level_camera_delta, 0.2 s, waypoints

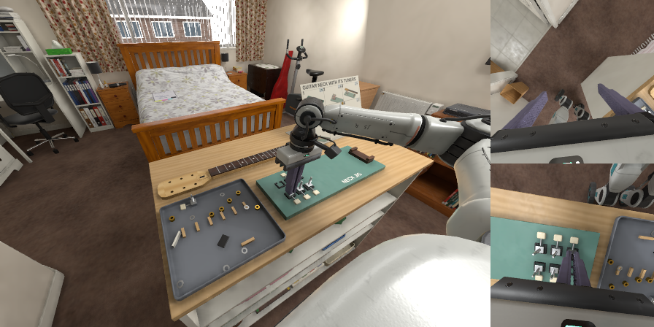R 151 415 389, 0 100 0, -88 -1 -47, 6. L -470 265 51, 0 100 0, 17 0 99, 128. Base. Camera 467, 0 62 78, 100 0 0

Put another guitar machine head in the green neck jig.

R500500501501500500520 L500500500 B500500500
